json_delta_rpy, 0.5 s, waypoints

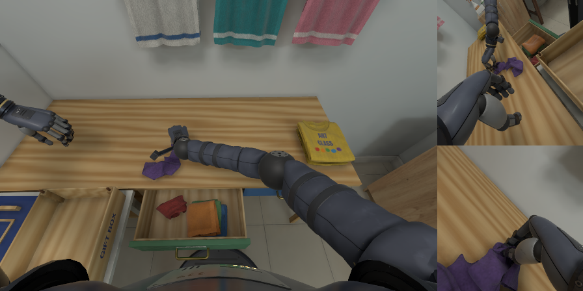R 609 192 819, 30 13 -94, 87 37 33, 0, tips 13 40 125, 20 52 126, 3 51 126, -12 47 121, -28 49 109. L 477 535 988, 0 -1 -100, -1 100 -1, 40, tips 15 -19 124, 21 -74 125, 4 -74 125, -12 -75 122, -27 -77 109. Base. Head 0 54. Camera 123 0 1464, 58 0 -81, 0 -100 0

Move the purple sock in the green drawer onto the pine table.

{"right": {"position": {"x": 4.2, "y": -4.5, "z": -9.0}, "rotation": {"roll": -1.1, "pitch": 2.7, "yaw": 0.0}, "thumb": {"thumb_x": 5.8, "thumb_y": 33.7, "thumb_z": -16.5}, "index": {"index_x": -0.3, "index_y": -19.6, "index_z": -8.0}, "middle": {"middle_x": 1.2, "middle_y": -9.6, "middle_z": -5.1}, "ring": {"ring_x": 0.0, "ring_y": -0.1, "ring_z": 0.0}, "little": {"little_x": -0.3, "little_y": -0.4, "little_z": 0.0}}, "left": {"position": {"x": 0.1, "y": 0.1, "z": -0.1}, "grip": 0.42, "thumb": {"thumb_x": 0.3, "thumb_y": -0.4, "thumb_z": 0.1}, "index": {"index_x": -0.1, "index_y": -0.3, "index_z": -0.3}, "middle": {"middle_x": 0.0, "middle_y": 0.1, "middle_z": 0.0}, "ring": {"ring_x": 0.0, "ring_y": 0.2, "ring_z": 0.0}, "little": {"little_x": 0.0, "little_y": 0.5, "little_z": 0.0}}}
